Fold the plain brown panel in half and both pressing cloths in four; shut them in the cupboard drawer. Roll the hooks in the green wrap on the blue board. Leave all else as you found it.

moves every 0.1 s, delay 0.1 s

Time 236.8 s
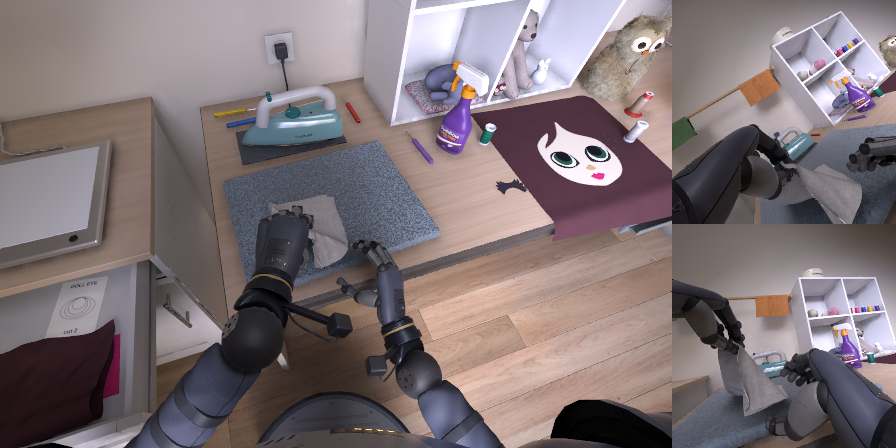C555 R505634320432534564534437570058t515510624i521583625m504583625r487583622l473586610e572620207 L485613325510575566490567426000t516456622i521442626m504443624r487448621l473447609e423626225 E496555

Re524499518
R498500499500504501500t500499500i500501500m500501500r500502500l500501500e510501510
R495498497500510502500e483503492
R492498494500514502500t500498500i500502500m500502500r500502500l500502500
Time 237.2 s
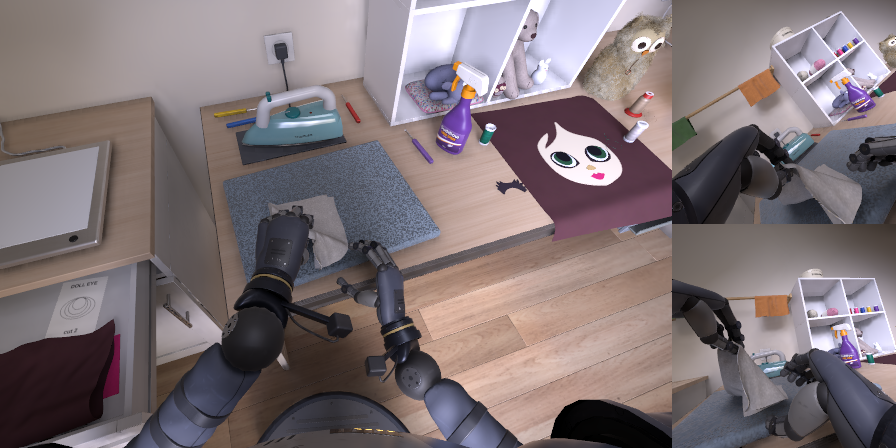C555 R504634320433534566536437569058t515510624i521584625m504583625r487584622l472586610e579620213 L485613325510575566490567426000t516456622i521442626m504443624r487448621l473447609e422626225 E496555

R491497493500516503500
R491497494500516503500t501498500m500502500r500502500l500501500
R491498496501516503500m500502500
R491498496501516503500t500498500i500502500m500502500r500502500l500501500
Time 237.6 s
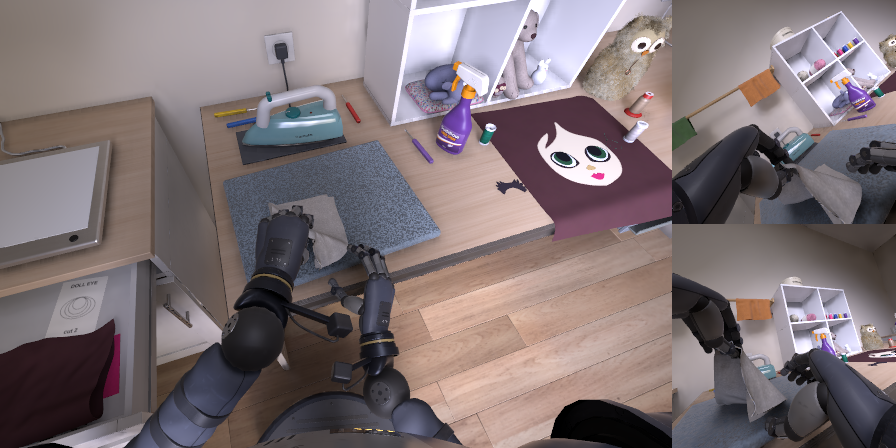C555 R502633318448532579553439559061t515508625i521585625m504585625r487586622l472588609e564621205 L485613325510574566490567426000t516456622i521442626m504443624r487448621l473447609e423626225 E496555

R490497495500516503500e465498495
R490497496500515502500m500501500e471499501
R491498498501514502500e477502508
R493499500501510502500e492506516
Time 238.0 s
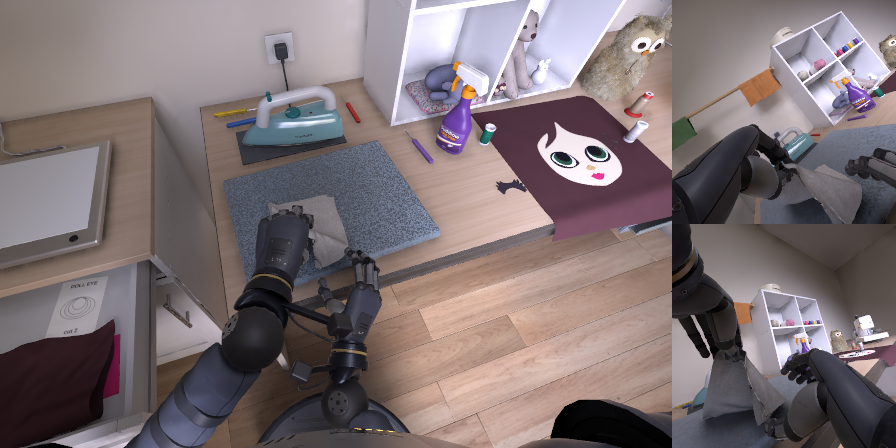C555 R499632316467529590567441544065t515507625i521587625m504587625r487588622l473588609e549620203 L485613325510574566490567426000t516456622i521442626m504443624r487448621l473447609e423626225 E496555

R497500501500505501500e512510523
R500500501e525512529
Re529511532
Re527509535
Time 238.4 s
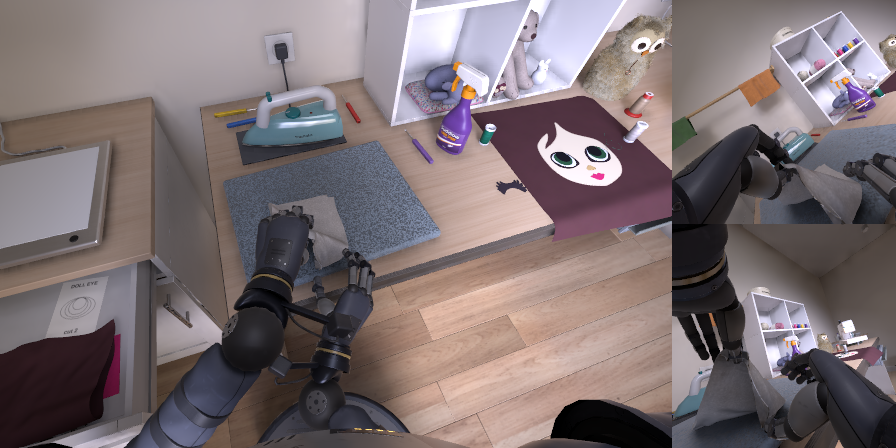C555 R497632316475528593572442537065t515507625i521587625m504587625r487588622l473588609e552624212 L485613325510575566490567426000t516456622i521442626m504443624r487448621l473447609e423626225 E496555

R500500500e525507537
Re522505539
Re520503541
Rt500499500m500501500r500501500l500502499e516501541
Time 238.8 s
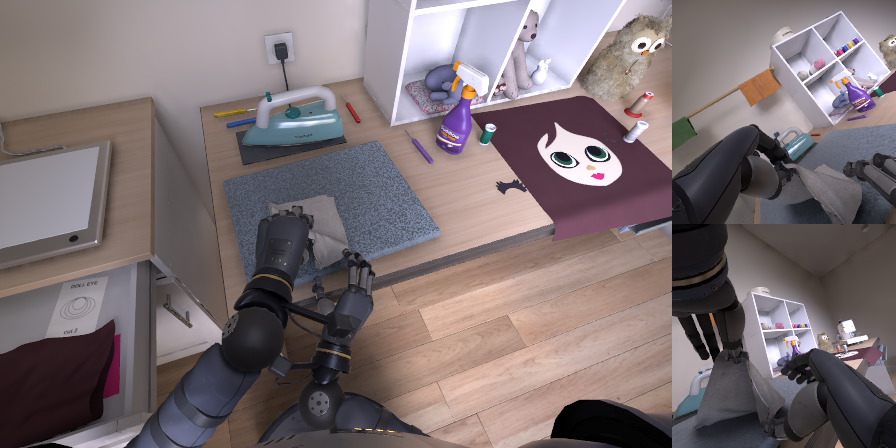C555 R497632316475528593572442537065t515507625i521587625m504587625r487588622l473588609e562627228 L485613325510575566490567426000t516456622i521442626m504443624r487448621l473447609e423626225 E496555

R497499500500504500500e500501532
R493499500501510501500e480502515
R490498500501513502500e467503503
R490498500501513502500i500501500e465502499
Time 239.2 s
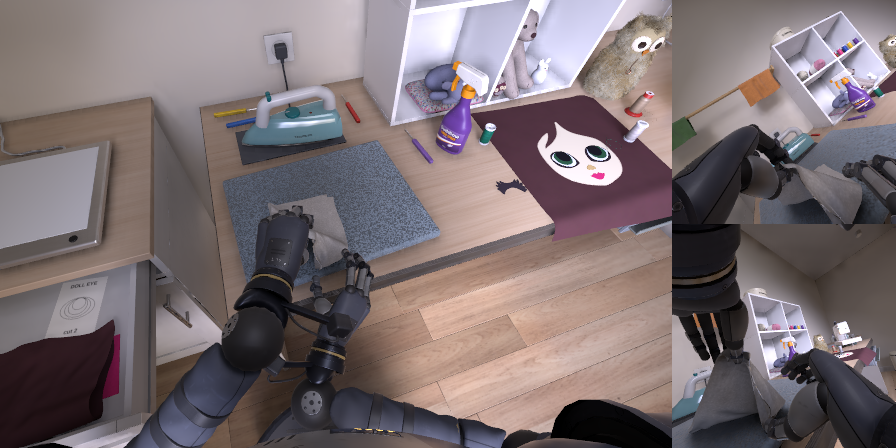C555 R496631316481527594575442532066t515506625i521587625m504588625r487588622l473587610e562628240 L484613325510575566490567426000t516456622i521442626m504443624r487448621l473447609e422626225 E496555

R490498500500513502500l499504499e465500499
R491498501500513502500e467498505
R495498505501509501500e479498512
R499499510e493499515
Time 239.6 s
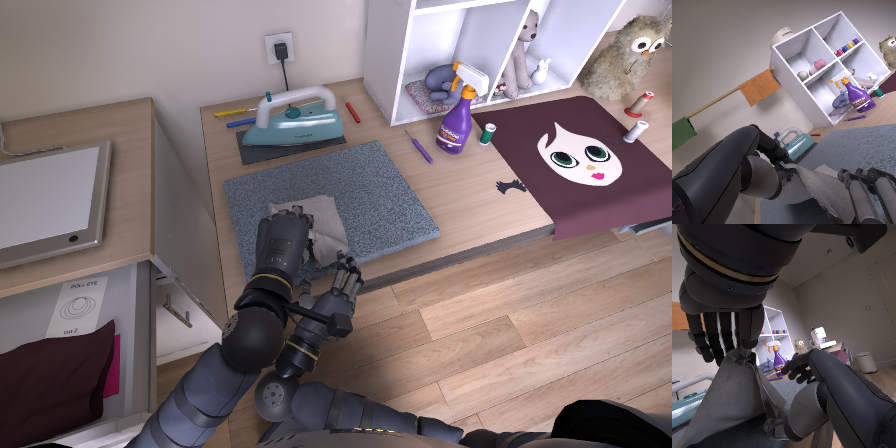C555 R493631317499526597581444516067t515506625i522588625m504588625r487588622l473589609e548628241 L485613325510574566490567426000t516456622i521442626m504443624r487448621l473447609e423626225 E496555

R502500513e500499513
R503499513e501499510
R503500512e501500507
R503500511i499499500m500499500r500499500l500499500e501500506
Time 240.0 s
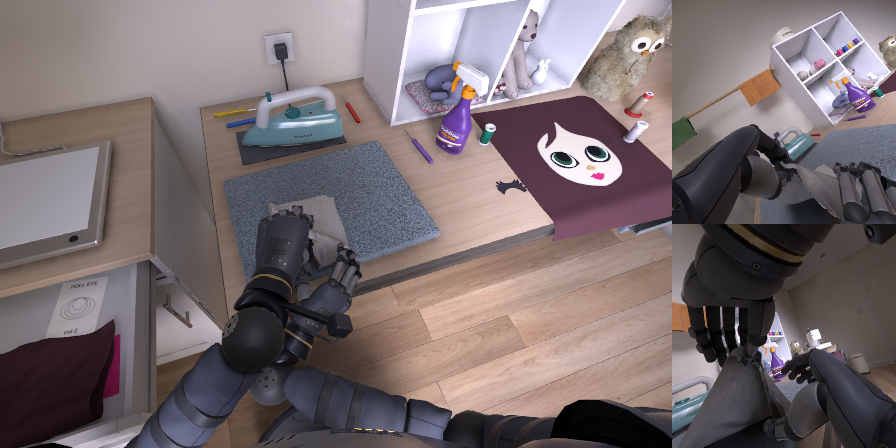C555 R493630321502525597582444513067t515506625i522588625m504588625r487588622l473591609e546627246 L485613325510575566490567426000t516456622i521442626m504443624r487448621l473447609e423626225 E496555

R503500510
R504500510t500502500i500497500m500498500r500498500l500498500
R505500507499498498500t500505500r500498500l500498500
R506499503499496496500t500501500l500497500
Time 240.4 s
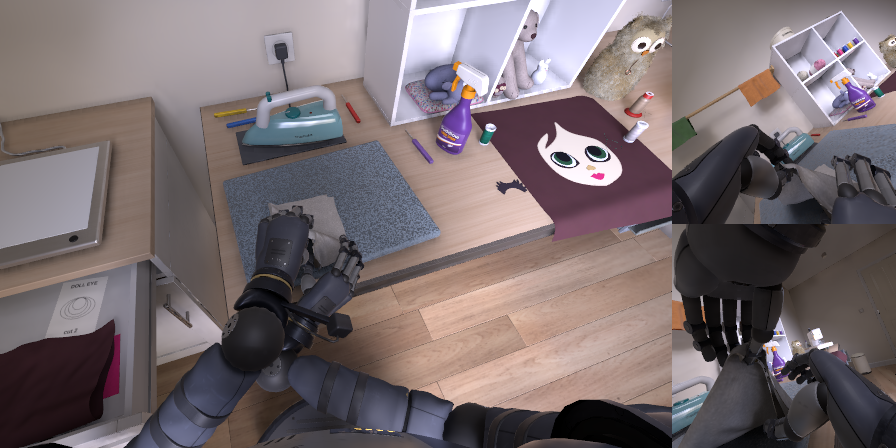C555 R494630326502525597582444513065t515506625i521587625m504587625r487587622l473589609e547627249 L485613325510575566490567426000t516456622i521442626m504443624r487448621l473447609e423626225 E496555

R507499501499494495500t500501500i500499500r500494500l500495500
R507499500499494494500t501509500i500494500m500496500r500493500l500494500
R507499499499493494500t500504500i500495500m500495500r500496500
R506498499499491493500t500504500i500495500m500495500r500495500l500496500
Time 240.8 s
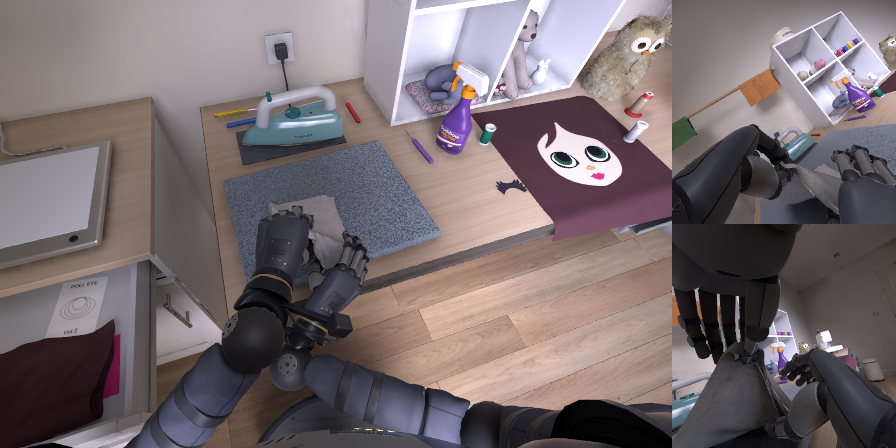C555 R497630327497527596577439520059t515510625i521584625m504585625r487582622l473583609e554628249 L485613325510575566490567426000t516456622i521442626m504443624r487448621l473447609e423626225 E496555

R506498499500490492500t500503500i500495500m500495500r500495500l500496500 L500500500
R506498499500491492500i500495500m500495500
R504498500500494495500t500504500m500495500
Rt500505499i500497500m500499500r500496500l500496500
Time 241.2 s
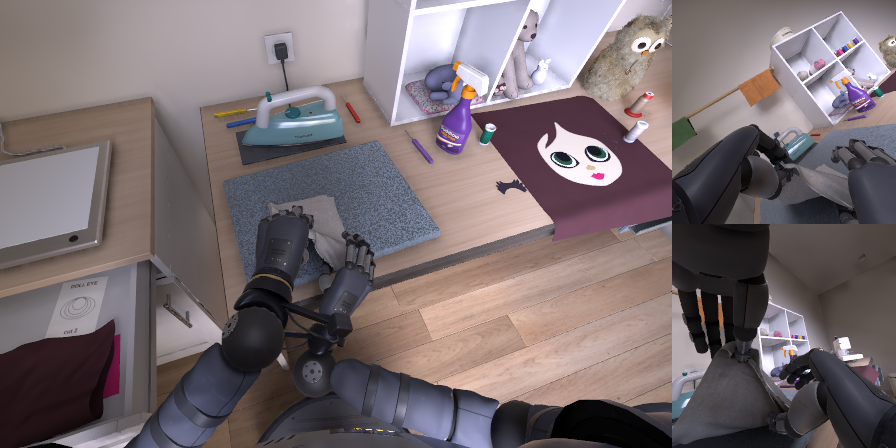C555 R499629327487529595566431530046t515516625i521577625m504578625r487576622l473578609e565627249 L485613325510575566490567426000t516456622i521442626m504443624r487448621l473447609e423626225 E496555

Rt500501500i500499500m500499500r500500499l499500500
hold
Rt500499500i500501500m500499500r500502500l500502500
hold
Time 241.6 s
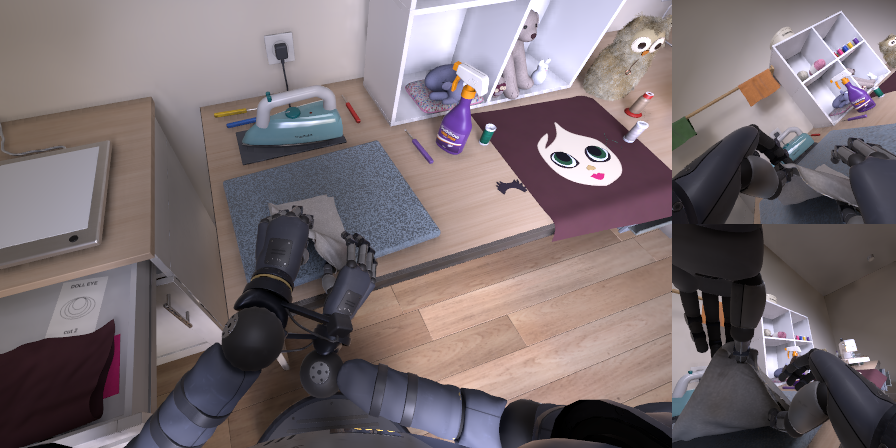C555 R499629327485529594564430532042t515518625i521574625m504576625r487575621l472577609e566626250 L485613325510575566490567426000t516456622i521442626m504443624r487448621l473447609e423626225 E496555

hold
Rt500501500i500499500r500499500l500498500
R501500500499497498500t500503500r500494500l500494500e508498505
R502500501499494497500t500511498i500495499m500497499
R504500502499493496500t500505500i500495500m500495500r500495500l500494500
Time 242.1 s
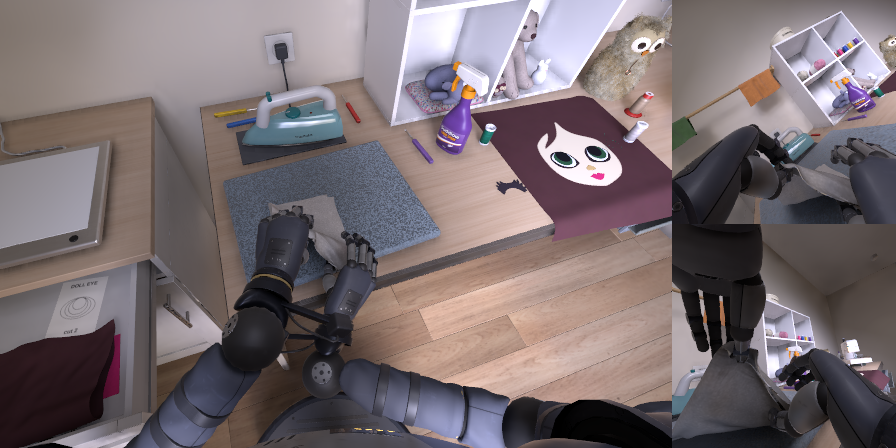C555 R500629327483530594562429534039t515520624i521574625m504575625r487572622l473574609e568626250 L485613325510574566490567426000t516456622i521442626m504443624r487448621l473447609e423626225 E496555

R503500502498493496500t500506500i500492500m500492500r500495500l500495500
R502499501498493496500t500501501i500497501m500491501r500495500l500495500
R502499501499493496500t500505500i500493500m500493500r500495500l500495500
R502499502499493496500t499503500m500495500r500495500l500495500
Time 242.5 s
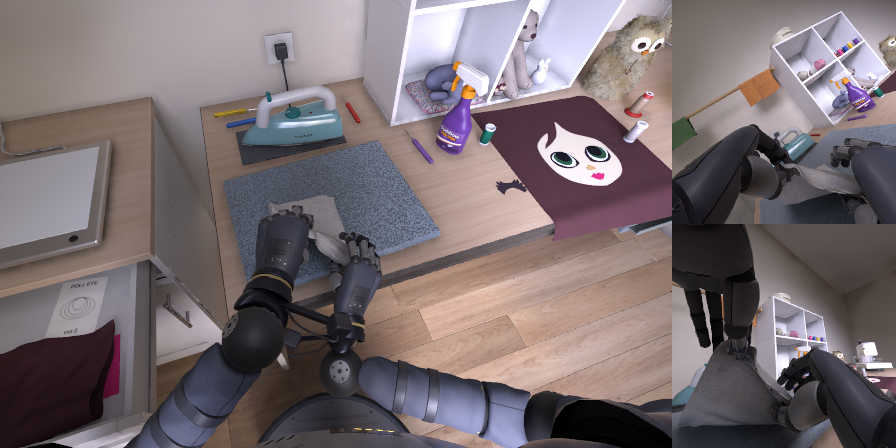C555 R500629327475534591554427542024t516527624i521567626m504566625r487566622l473568609e575624252 L485613325510574566490567426000t516456622i521442626m504443624r487448621l473447609e423626225 E496555

R502499502499493496500t499507500i500494500m500495500r500495500l500495500
R501499501499493497500t500503500i500495500m500495500r500495500l500496500
R501500501500494497500t500503500i500495500m500495500r500494500l500496500
R501500501500494497500t500504500i500494500m500495500r500494500l500496500
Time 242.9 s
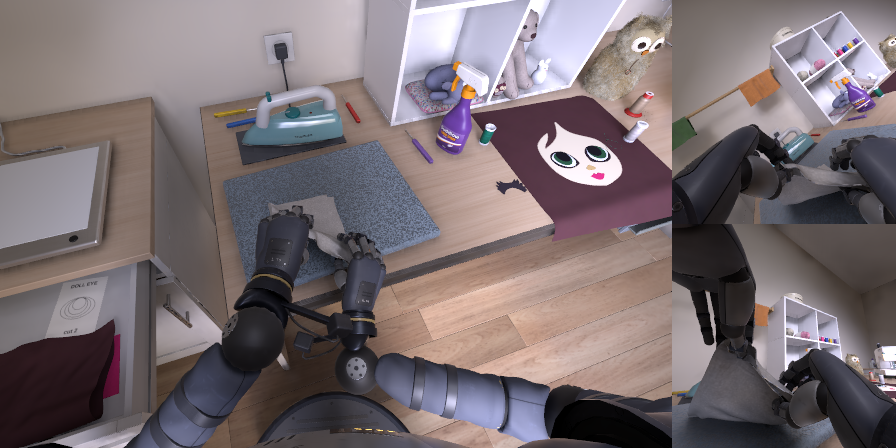C555 R501629328468536588545425548012t515532624i521560626m504560625r487560622l473562609e581622253 L485613325510575566490567426000t516456622i521442626m504443624r487448621l473447609e423626225 E496555

R501500500500494497500i500495500m500495500r500494500l500496500
R501499500t500504500i500494500m500495500r500494500l500496500
R501499500500499499500t500504500i500494500m500494500r500494500l500495500
R500500500t500504500i500494499m500494500r500494500l500495500
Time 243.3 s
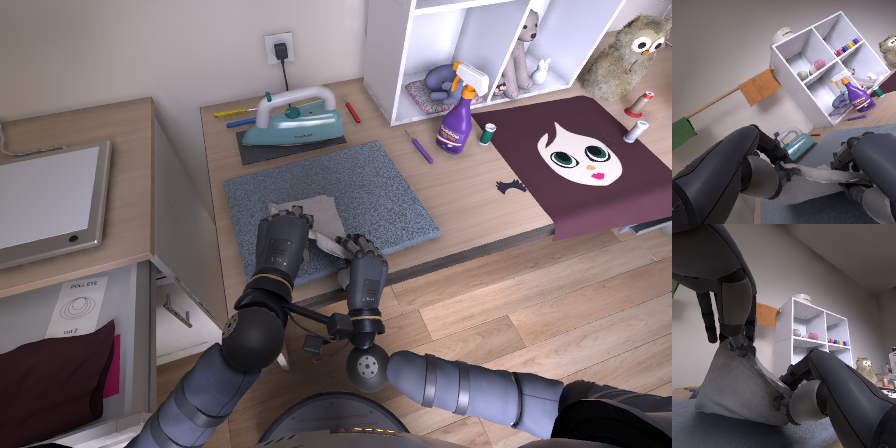C555 R501629328464537585540423550001t515537624i521553626m504553626r487552622l473557609e585620255 L485613325510575566490567426000t516456622i521442626m504443624r487448621l473447609e423626225 E496555

Rt500505500i500494498m500494499l500495500
Rt500507499m500495499l500495500
Rt501511497i499493498m501496498
Rt502522491i498487495m501493496
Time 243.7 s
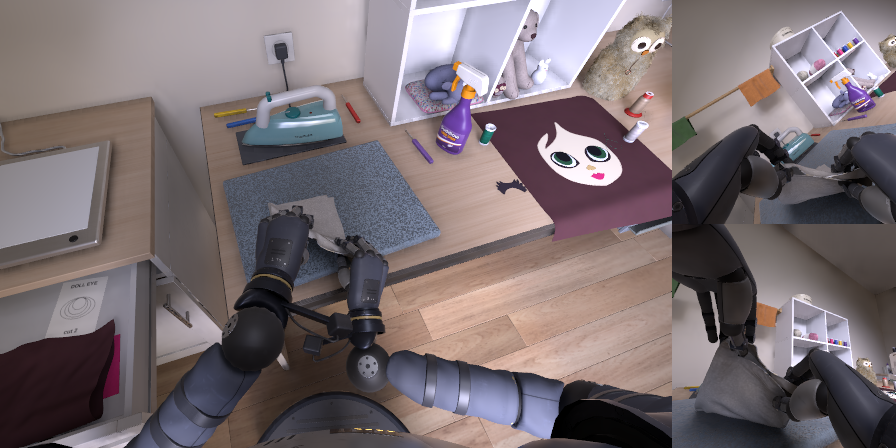C555 R501629328464538585539423550000t515536626i522551626m503550627r487547622l472550609e585620255 L485613325510575566490567426000t516456622i521442626m504443624r487448621l473447609e423626225 E496555

Rt504532485i497482492m501490494
Ri497481492
hold
hold
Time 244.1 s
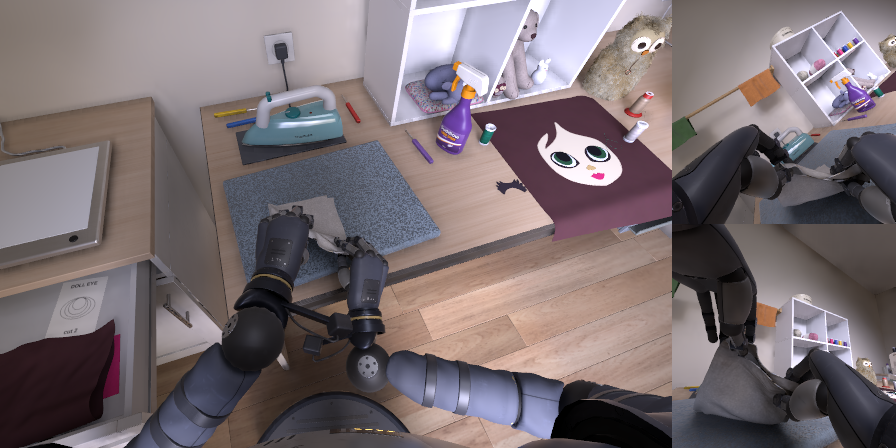C555 R501629328464538585539423550000t516539624i523551626m503547625r487547622l473549609e585620255 L485613325510575566490567426000t516456622i521442626m504443624r487448621l473447609e423626225 E496555

hold
hold
Re497504487
R500499500e492509470
Re487510460
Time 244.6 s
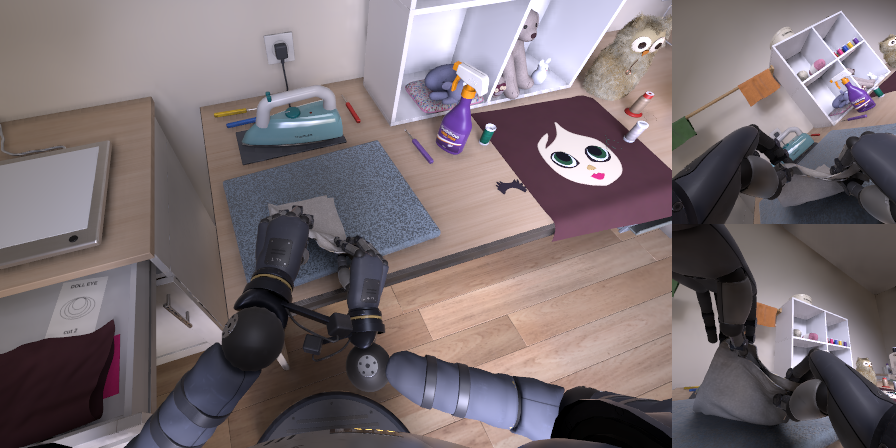C555 R501629328464538585539423551000t516539624i523551626m503547625r487547622l473549609e585621253 L485613325510575566490567426000t516456622i521442626m504443624r487448621l473447609e423626225 E496555

Re484509459
R500500500e481507460
Re478505461
Re475503462
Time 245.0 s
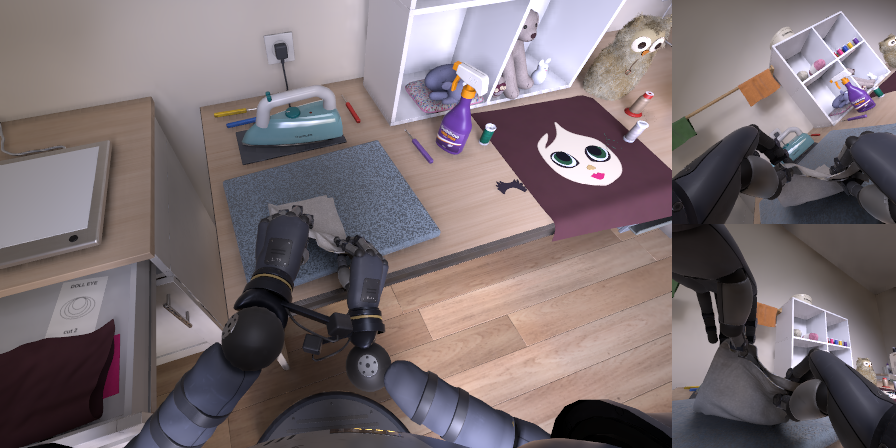C555 R501629328464538585539423551000t516539624i523551626m503547625r487547622l473549609e578625236 L485613325510575566490567426000t516456622i521442626m504443624r487448621l473447609e423626225 E496555

Re472502463
Re470500466
Re469498469
Re468496472
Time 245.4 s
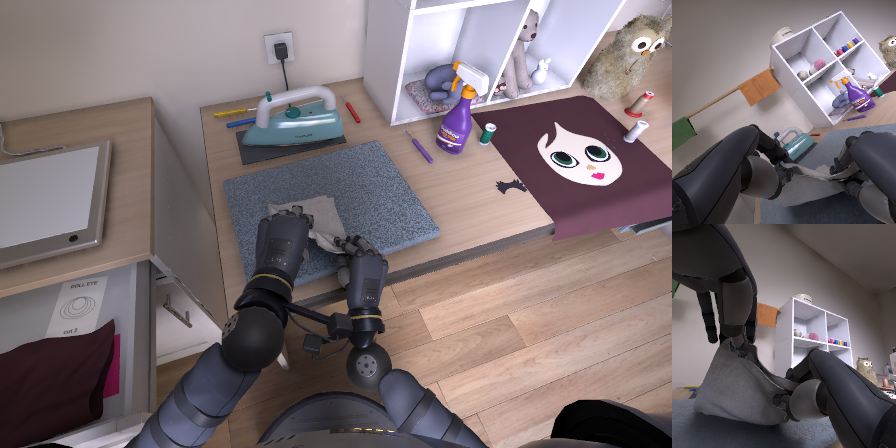C555 R501629328464538585539423551000t516539624i523551626m503547625r487547622l473549609e564625217 L485613325510575566490567426000t516456622i521442626m504443624r487448621l473447609e423626225 E496555

Re468494475
Re470493479
Re471493483
R501498501500498498500e484495489 L500499500
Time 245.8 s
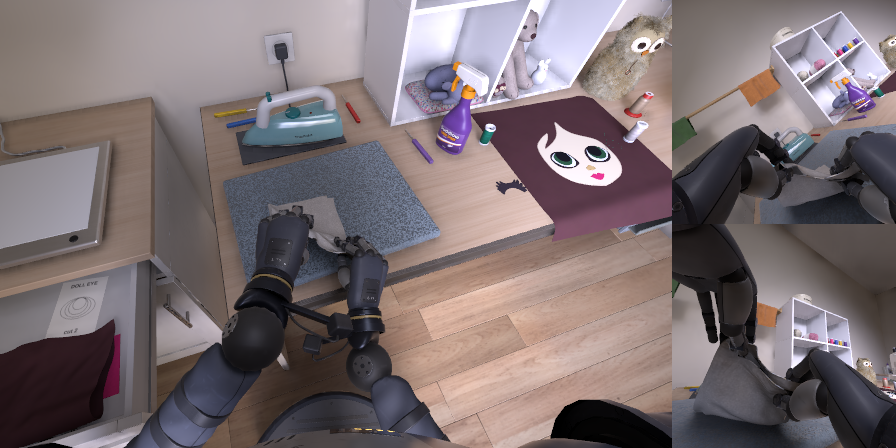C555 R501629328464538585539423551000t516539624i523551626m503547625r487547622l473549609e553623209 L485613325510574566490567426000t516456622i521442626m504443624r487448621l473447609e423626225 E496555

R503493502500494494500 L500498500
R505490503500491491500 L500497501499500500500
R505488503499490491500 L501496501
R504488503499490491500 L500496501
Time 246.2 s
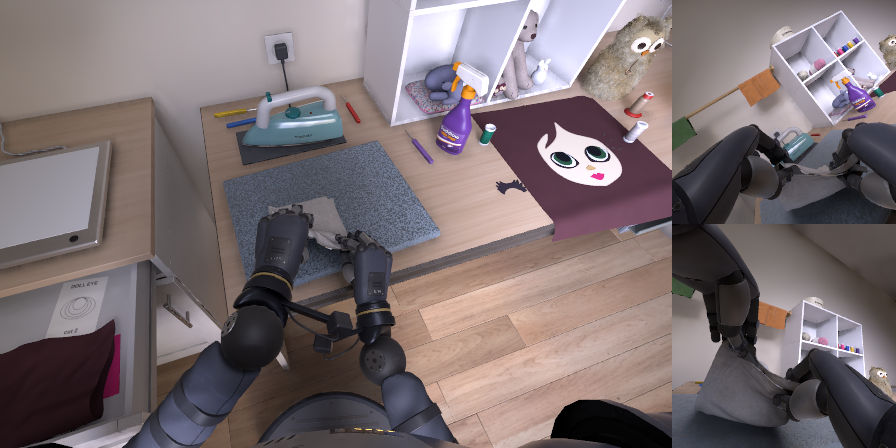C555 R502626329460542581527420554000t516539624i523551626m503547625r487547622l473549609e551622206 L484612325510575565490566426000t516456622i521442626m504443624r487448621l473447609e423626225 E496555

R503488503499489490500 L499496500499500501500e499501507
R504488504499489490500 L499496500e499501508
R504488504499490491500 L500496501499500500500e500500506
R504489504499490491500 L501497501499500500500
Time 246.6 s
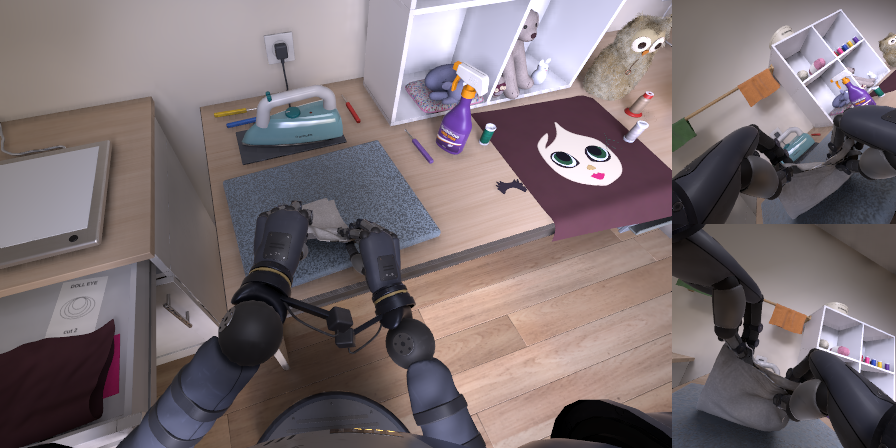C555 R503621330454550574506419558000t516540624i523551626m503547625r487547622l473549609e553622207 L484610325509576565489565425000t516456622i521442626m504443624r487448621l473447609e423626228 E496555

R504489503499490491500 L500497500499500500500
R503486504499490490500 L499494501498500500500
R501481505497490490500e493506517 L499490503498500500500
R500479506495490489500e496508524 L499487504497500501500
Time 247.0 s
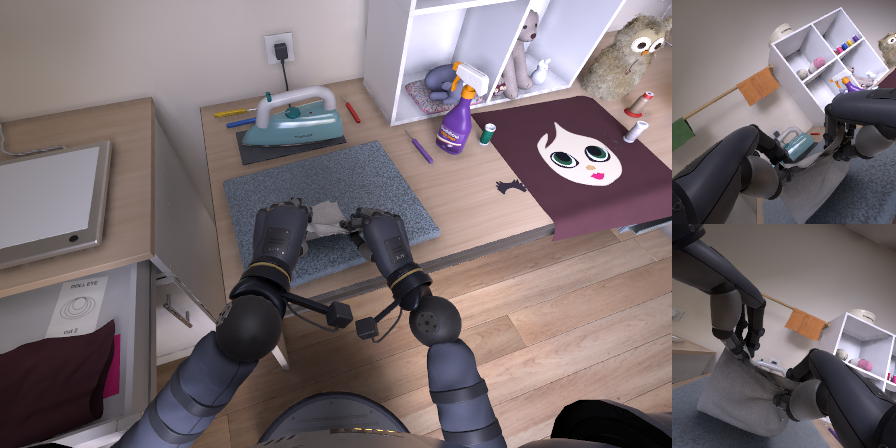C555 R504616331451558566486421559000t516540624i523551626m503547625r487547622l473549609e552623210 L484608326510577563490564423000t516456622i521442626m504444624r487448621l473447609e423626230 E496555

R500479506495490489500e505509532 L499487504497500501500
R501479506495490489500e515509538 L499486504497500500500
R501479506495490490500e522507545 L499487504497500500500
R500479506495491490500e528504551 L499487503496500501500
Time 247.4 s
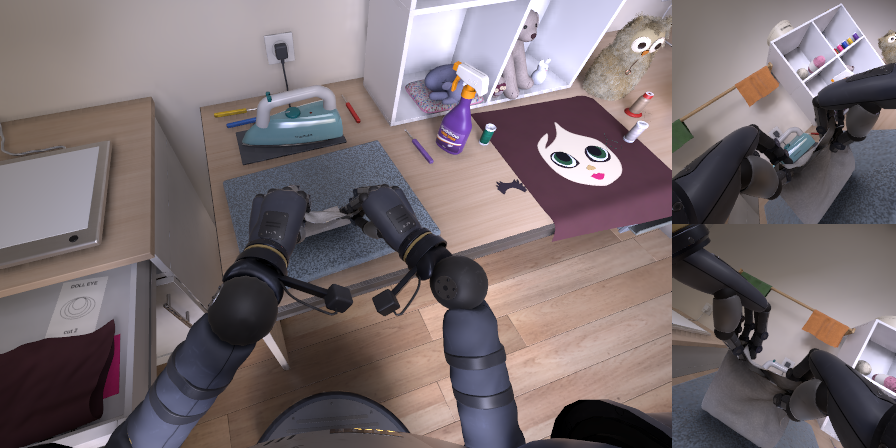C555 R505607333453570554465429561000t516540624i523551626m503547625r487547622l473549609e554627223 L484603327509580559489560421000t516456622i521442626m504444624r487448621l473447609e426627237 E496555

R499479506495491489500e531500555 L499487503496500501500e504498523
R500478505495490489500e532494559 L499487504497500501500e500496526
R499479505495490489500e533487561 L499487504497500501500e499494526
R500477505495492490500e524484558 L499483503496500500500e500491534
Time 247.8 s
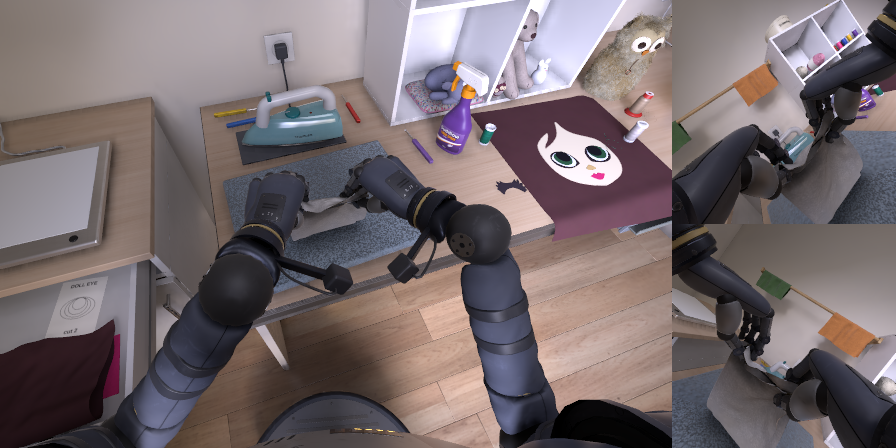C555 R505599335458581542446441560000t515540624i523551626m503547625r487547622l473549609e566627246 L484597329508583555488556418000t516456622i521442626m504443625r487448621l473447609e428625246 E496555

R500473503494496492500 L499476502493500500500e500485548
R499470501494499494500 L499472502492500501500m500507497e501478557
R498469501494500494500 L499470501491500502500e502471559
R499469501494499494500 L500470501491500502500e504467555
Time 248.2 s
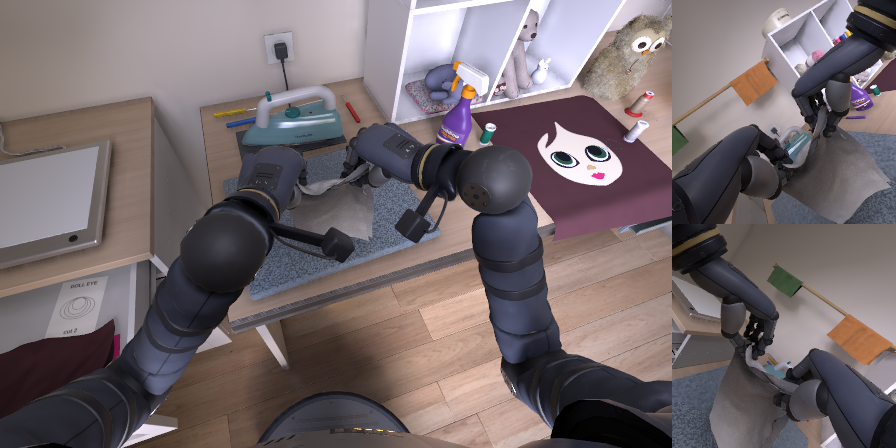C555 R505587336466588533437452562000t515540624i523551626m503547625r487547622l473549609e571620269 L483587329508588547488548413000t516456622i521442626m504444625r487448621l473447609e428619265 E496555

R499469501494499494500 L500470501491500502500e507466550
R500476501495500495500 L500477501493500501500r500501500e507473536
R500488500 L499488500
hold
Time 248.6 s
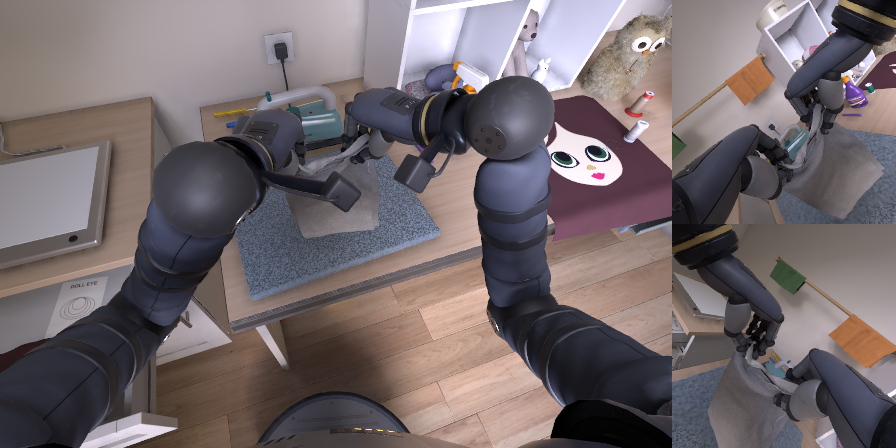C555 R505577336473593526434462565000t515540624i523551626m503547625r487547622l473549609e567611287 L483577329506593537487538408000t516456622i521442626m504444625r487449621l473447609e430606285 E496555

hold
hold
hold
hold
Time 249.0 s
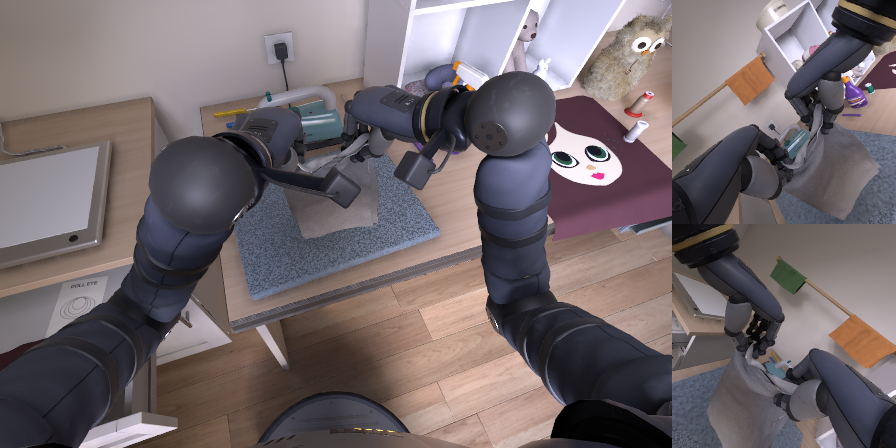C555 R505576336473593526434462565000t515540624i523551626m503547625r487547622l473549609e566610288 L483576329506593537487537408000t516456622i521442626m504444625r487449621l473447609e430606286 E496555

hold
hold
hold
hold
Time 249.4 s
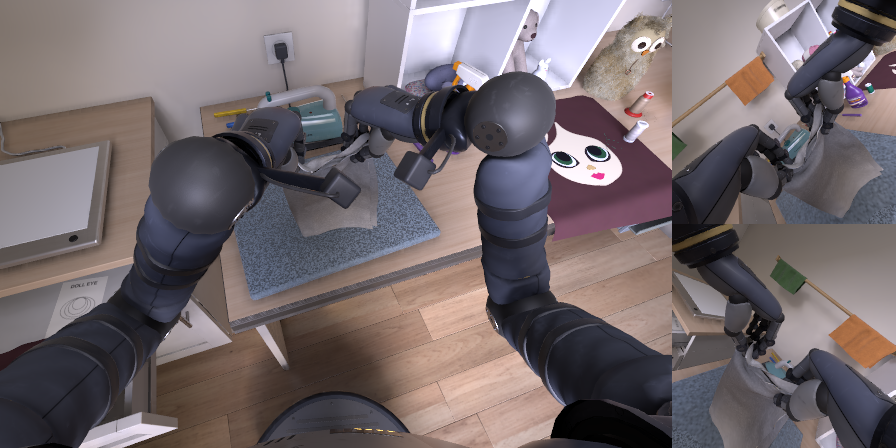C555 R505576336473593526434462565000t515540624i523551626m503547625r487547622l473549609e566610288 L483576329506593537487537408000t516456622i521442626m504444625r487449621l473447609e430606286 E496555

hold
hold
hold
hold
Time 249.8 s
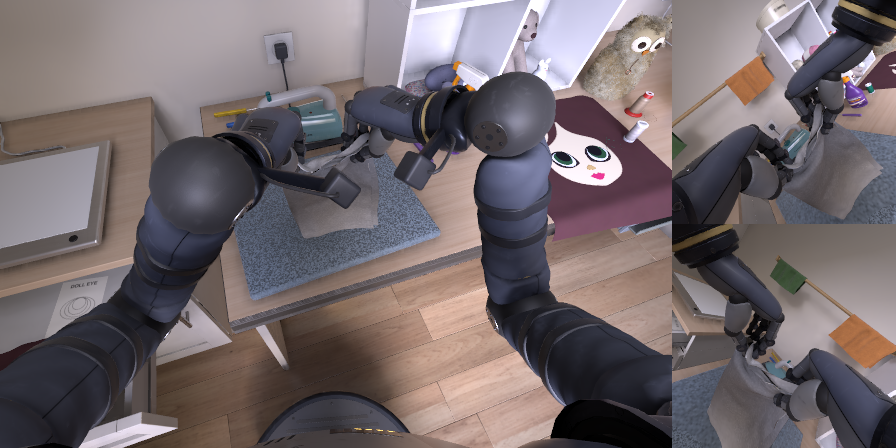C555 R505576336473593526434462565000t515540624i523551626m503547625r487547622l473549609e566610288 L483576329506593537487537408000t516456622i521442626m504444625r487449621l473447609e430606286 E496555

hold
hold
hold
hold
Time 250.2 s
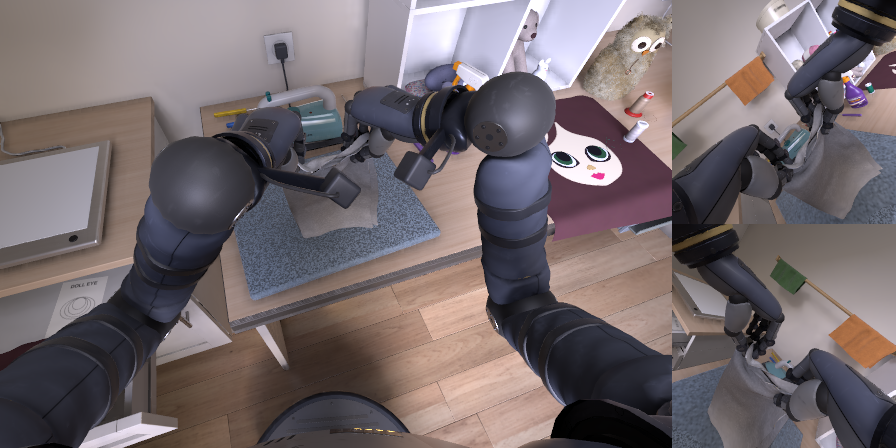C555 R505577336473593526434462565000t515540624i523551626m503547625r487547622l473549609e566610288 L483576329506593537487537408000t516456622i521442626m504444625r487449621l473447609e430606286 E496555

hold
hold
B500500505
B500500513
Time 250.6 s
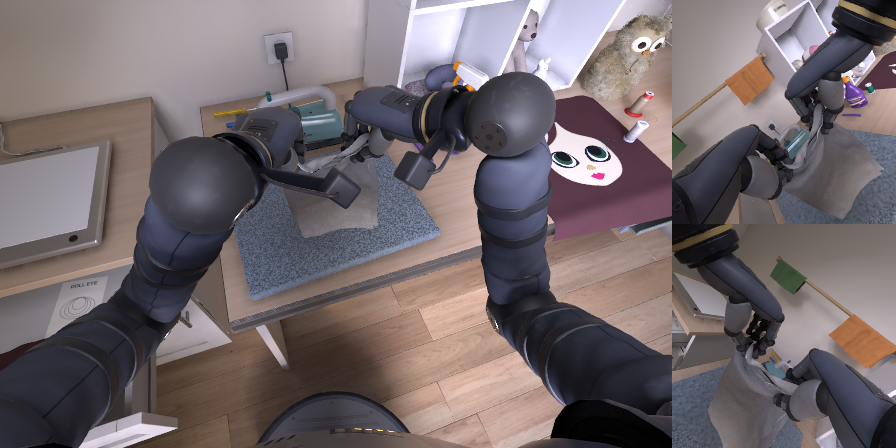C555 R505576336473593526434462565000t515540624i523551626m503547625r487547622l473549609e567610288 L483576329506593537487537408000t516456622i521442626m504444625r487449621l473447609e430606286 E496555

B500500524
B500500533
R499499500 L498500500500499500500 B500500542
R499499500 B500500550
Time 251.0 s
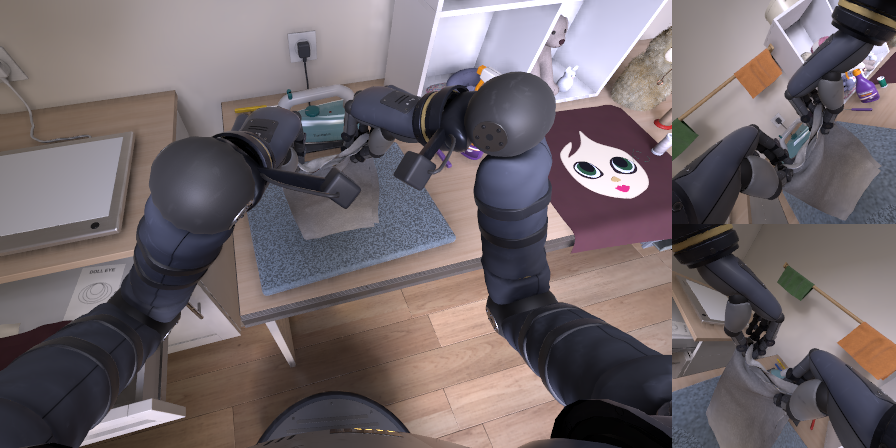C555 R505576336473593526434462565000t515540624i523551626m503547625r487547622l473549609e567610287 L483576329506593537487537408000t516456622i521442626m504444625r487449621l473447609e431606287 E496555

R499500500 B500500557
B500500564
B501500570
B501500574
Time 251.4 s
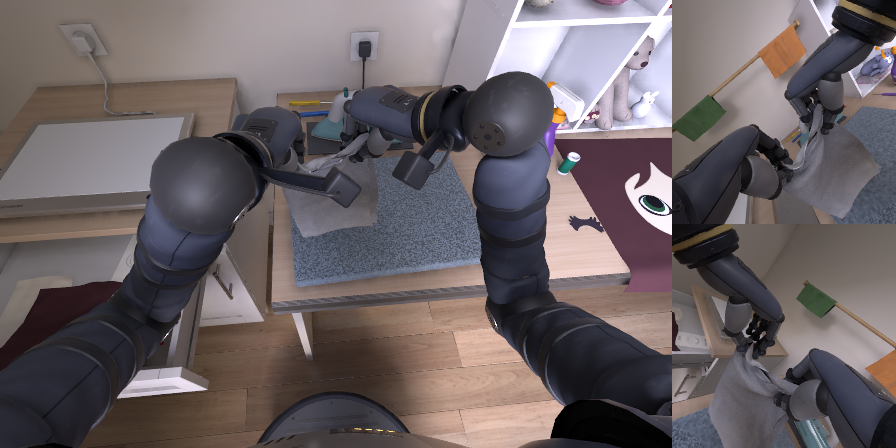C555 R504577337473593526434462565000t515540624i523551626m503547625r487547622l473549609e568610286 L483576329506593537488537408000t516456622i521442626m504444625r487449621l473447609e432606288 E496555

L499500500 B500500578
B500500581
R499499499500499500500 B501500582
L499500499 B501500582
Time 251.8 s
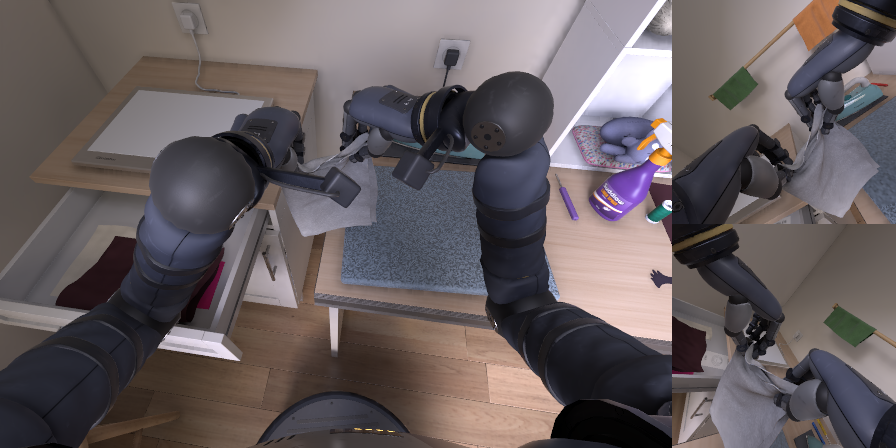C555 R504577337473593526434462565000t515540624i523551626m503547625r487547622l473549609e568610286 L483576329506593537488537408000t516456622i521442626m504444625r487449621l473447609e432606288 E496555

B500500582
B500500580
B501500577
R501499499m502492496 L500499499 B501500572
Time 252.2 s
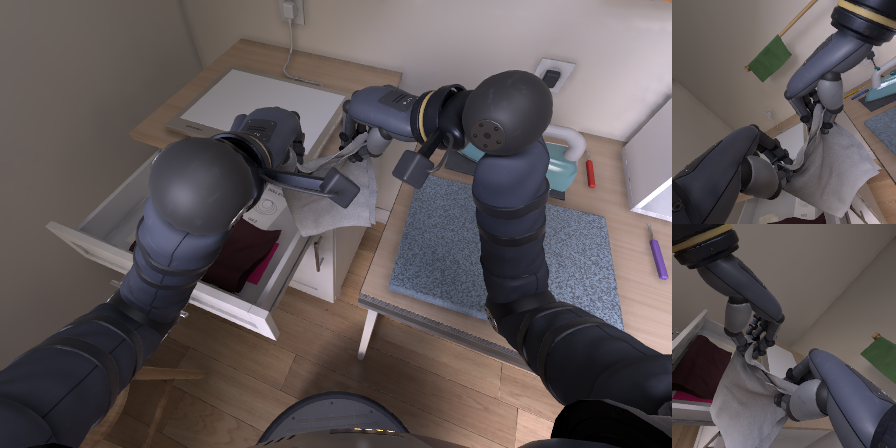C555 R504577337473593526433463564000t515540624i523551626m503548625r487547622l473549609e568610286 L483576329506593537488537408000t515456622i521442626m504444625r487449621l473447609e432606288 E496555

B501500567
B500500561
B500500554
B500500545
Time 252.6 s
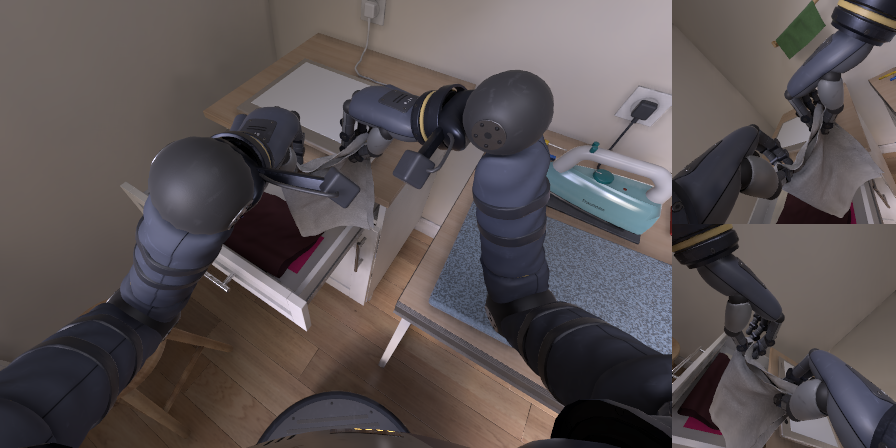C555 R504576336473593526433463564000t515540624i523551626m505548625r487547622l473549609e568610287 L483576329506593537488537408000t515456622i521442626m504444625r487449621l473447609e432606287 E496555

L501500500 B501500537
R502500500 B501500528
B500499519
R502500500500501500500 B500499509
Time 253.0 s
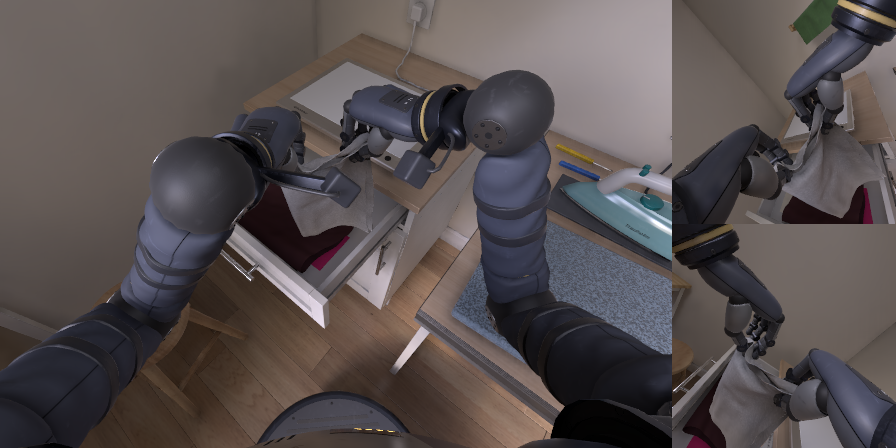C555 R504576336473593526433463564000t515540624i523551626m505548626r487547622l473549609e567610288 L483576329506593537488537408000t515456622i521442626m504444625r487449621l473447609e431606286 E496555

L501499499 B507500502
B521499499
B535500500
B544500505
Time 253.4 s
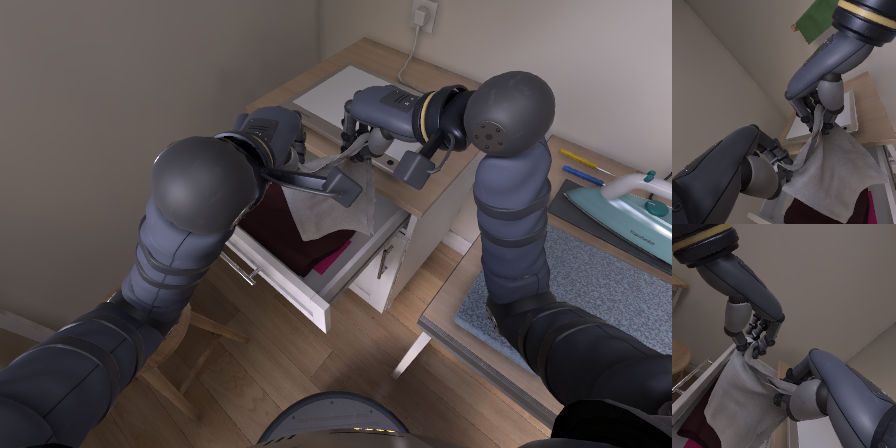C555 R505576337473593527434462565000t515540624i523551626m505548626r487547622l473549609e566610289 L483576330506592538488538408000t515456622i521442626m504444625r487449621l473447609e430606286 E496555

B543500506
B532500504
B515500504
hold
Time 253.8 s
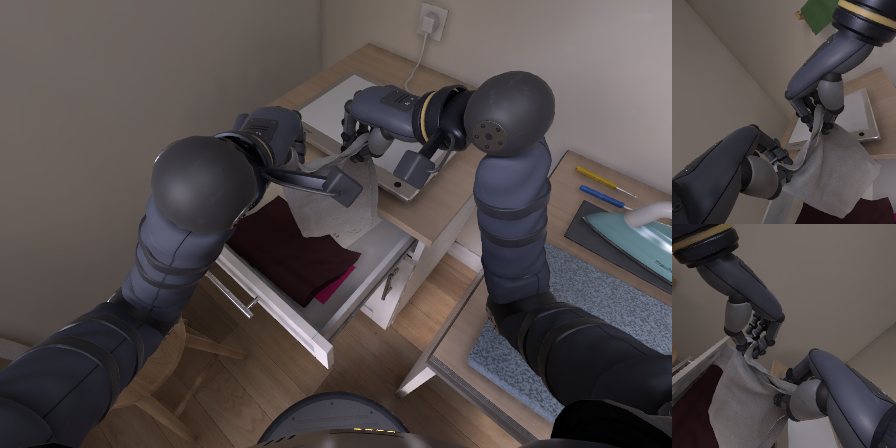C555 R505577336473593526434463565000t515540624i523551626m505548626r487547622l473549609e567610285 L483577329506593536488537408000t515456622i521442626m504444625r487449621l473447609e431605284 E496555

hold
hold
hold
R501501502
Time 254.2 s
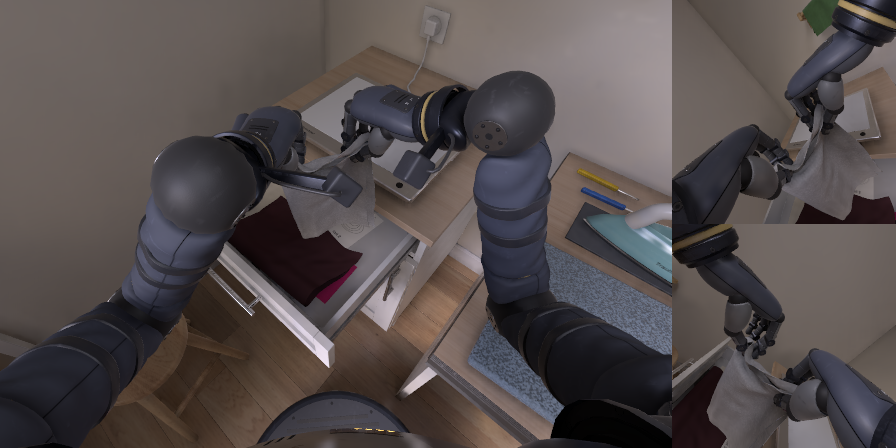C555 R505576337473593526434462565000t515540624i523551626m505548626r487547622l473549609e566610289 L483576329506593537488538408000t515456622i521442626m504444625r487449621l473447609e431606287 E496555

hold
hold
hold
hold
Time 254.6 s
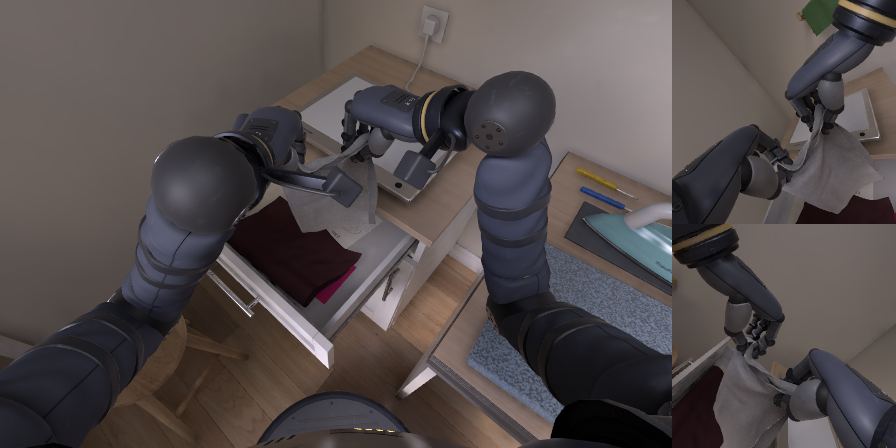C555 R505576337473593526434462565000t515540624i523551626m505548626r487547622l473549609e567610289 L483576329506593537488538408000t515456622i521442626m504444625r487449621l473447609e431606287 E496555

hold
hold
hold
hold
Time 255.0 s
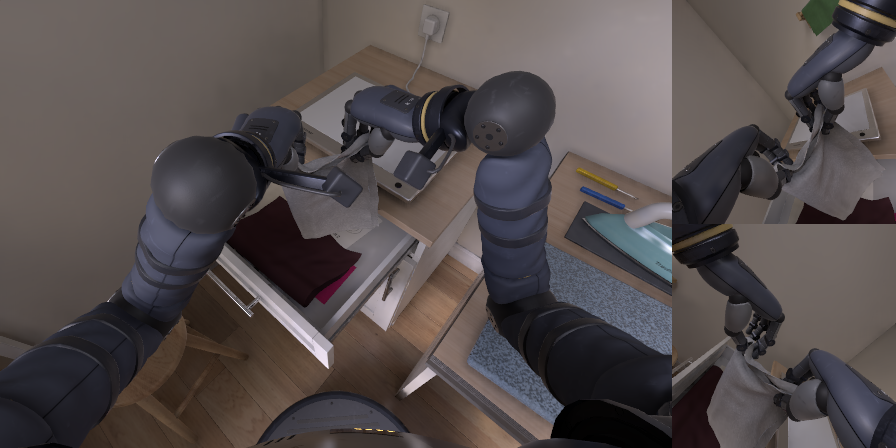C555 R505576336473593526434463565000t515540624i523551626m505548626r487547622l473549609e566610288 L483576329506593537488537408000t515456622i521442626m504444625r487449621l473447609e431606286 E496555

R500500500 L500500500
hold
hold
hold
